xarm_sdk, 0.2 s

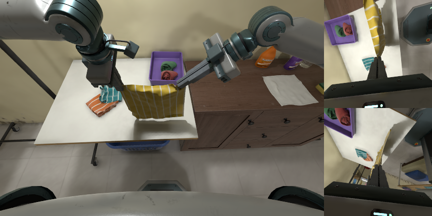R 465 -67 1088, -1 69 -72, -96 -20 -19, 2. L 462 146 1076, 26 0 -96, -96 1 -26, 2. Base. Head 0 56. Camera 126 -1 1444, 56 0 -83, 0 -100 0
right.set_servo_cartesian([465.0, -67.3, 1088.2, -165.5, 41.9, -68.3])
right.set_gripper_position(11)
left.set_servo_cartesian([462.1, 146.3, 1075.8, -164.8, 0.0, -90.5])
left.set_gripper_position(12)
base.move(0.0, 0.0, 0.0)
head.move(0.0, 56.0)

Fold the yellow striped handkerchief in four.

right.set_servo_cartesian([464.6, -67.6, 1063.9, -167.5, 42.5, -69.6])
right.set_gripper_position(0)
left.set_servo_cartesian([461.1, 146.5, 1052.1, -166.8, 0.0, -90.5])
left.set_gripper_position(29)
base.move(-0.1, -0.1, 0.0)
head.move(0.2, 55.8)
